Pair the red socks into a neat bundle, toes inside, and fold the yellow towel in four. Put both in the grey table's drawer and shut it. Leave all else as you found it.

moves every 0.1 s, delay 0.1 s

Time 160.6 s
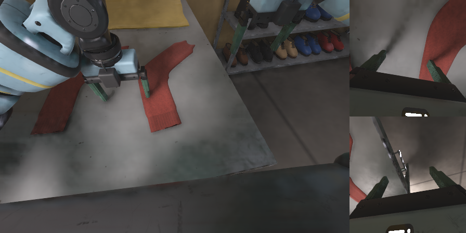C560 R558559340499600500599501510110e611536294 L468577312499600500599501510110e404553283

hold
R500498500 L500498500
R500494500e499496500 L500494500e501495499
R500489499e499491499 L500489500e501490498
R500485499e499485498 L500485500e501485497
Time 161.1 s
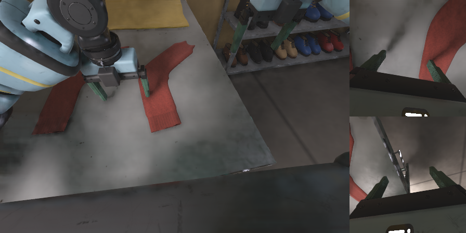C560 R558559340499600500599501510110e611536294 L468576312499600500599501510110e404553283

R500481500e498482498 L500481500e501481497
R500477500e497479498 L500477500e502478497
R500474500501500500500e497476498 L500474500e502477498
R500476500e498477498 L500476500501500500500e502479498
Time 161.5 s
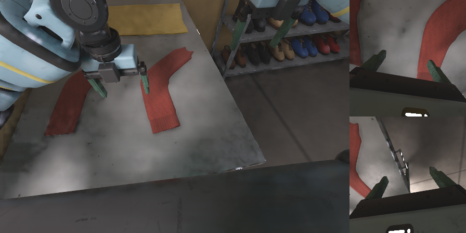C560 R558558342499600500599501510110e610538296 L468575315499600500599501510110e404554285

R500480500e498480498 L500480500e501481497
R500480500e498480498 L500481500e501480497
R500479500e498479498 L500480500e501479498
R500481500e498480498 L500480500e501480498
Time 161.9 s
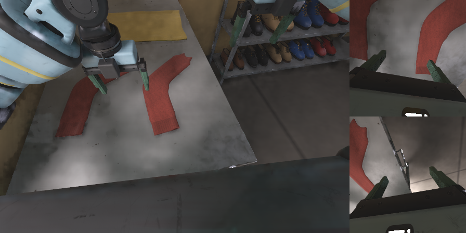C560 R558557345499600501599501510110e609536297 L468575317499600501599501510110e405552286

R500482500e498481498 L500481500e501481497
R500478500e498478498 L500478500e501478498
R500479500e498479498 L500480500e501479498
R500480500e498480498 L500480500e501480498
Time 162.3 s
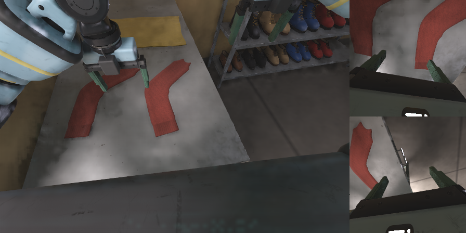C560 R557557347499600501599501510110e608537299 L467574319499600501599501510110e405553287

R500480500e498480498 L500480500e502481498
R500480500e498480498 L500480500e502481497
R500479500e498479497 L500480500e501479497
R500478500e498478497 L500478500e501478497
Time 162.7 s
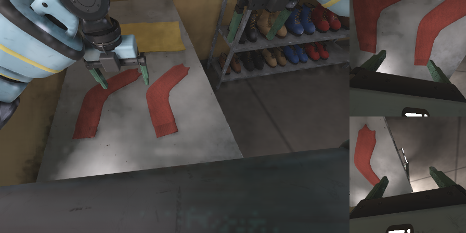C560 R557557349499600501599501510110e607536301 L467575322499600501599501510110e405552289

R500481500e498481497 L500480500e502480496
R500479500e498479497 L500479500e502479496
R500478500e498479497 L500479500e502479496
R500480499e498481496 L500481499e502481495
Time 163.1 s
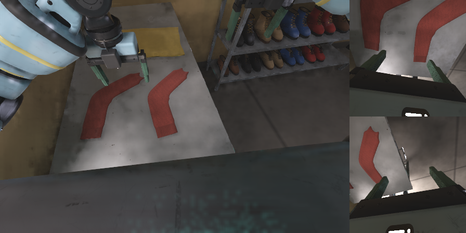C560 R557558353499600501599501510110e605537303 L467575325499600501599501510110e406554291

R500481500e497481496 L500481500e502480494
R500480500e496480495 L500480500e503479493
R500481500e495480495 L500481500e503479492
R500483500e494482494 L500483500e503480491
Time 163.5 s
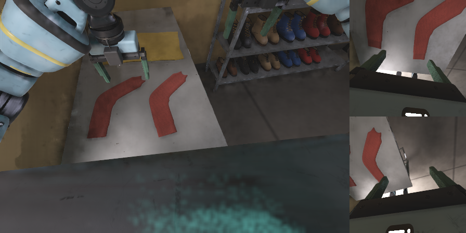C560 R556559357499600501599501510110e603537306 L466577330499600501599501510110e406554293

R500488500e495484493 L500488500e504482490
R500494501e496488494 L500494500e504489492
R500500501499500500500 L500500500499500500500e503498495
R500504500
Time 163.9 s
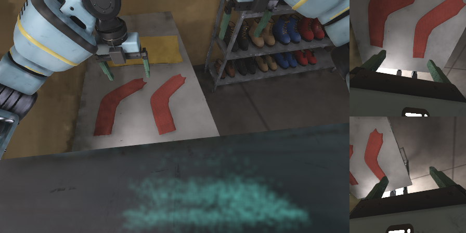C560 R555565365499600501599501510110e600541311 L465582337499600500599501510110e407557297

L500499500
R500497500
hold
hold
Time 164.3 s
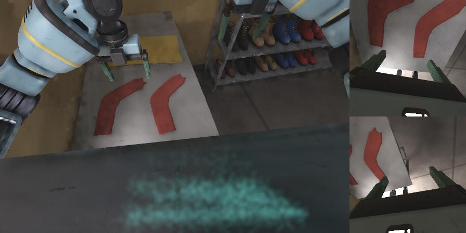C560 R555566365499600500599501510110e600541310 L465583337499600500599501510110e408558296

B499499500
B495495501
B490490502
B485486504
B480481505
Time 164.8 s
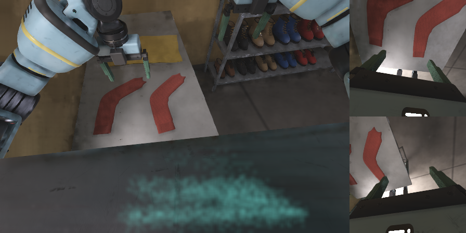C560 R556565365499600500599501510110e601541310 L466583337500600499599500510110e408558296

B476477506
B473474506
L501499500 B470470507
B466467508
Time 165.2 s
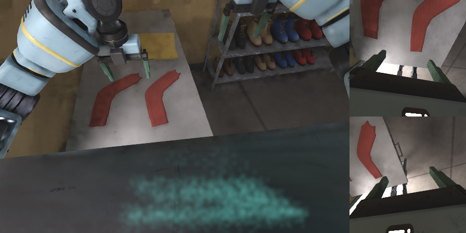C560 R556565365499600500599501510110e600541310 L465583337499600500599501510110e408558296

B464465508
B463464508
B462463509
B461462509
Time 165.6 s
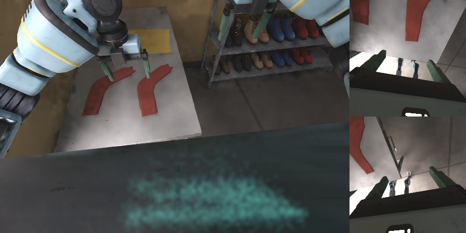C560 R555565365499600500599501510110e600541311 L465583337499600500599501510110e407558296

B462463509
B463464509
B464465509
B466467508
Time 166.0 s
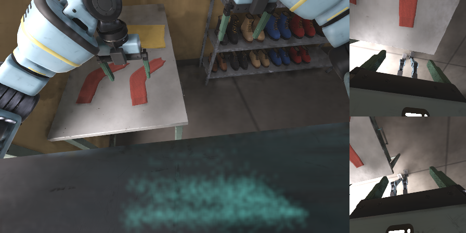C560 R555565365499600500599501510110e600541311 L465582337499600500599501510110e407558296

B469470507
B472473506
B476476506
B480481505
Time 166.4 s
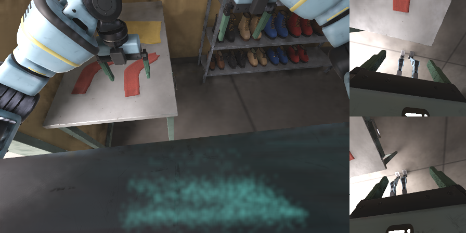C560 R555565365499600500599501510110e600541311 L465582337499600500599501510110e407558296

B485485504
B489490502
B494494501
hold
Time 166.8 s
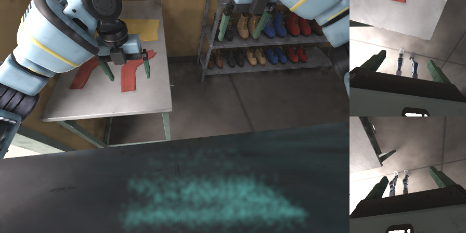C560 R555565365499600500599501510110e600541311 L465582337499600500599501510110e407558296

B503497500
B506494500
B509490500
B512486500
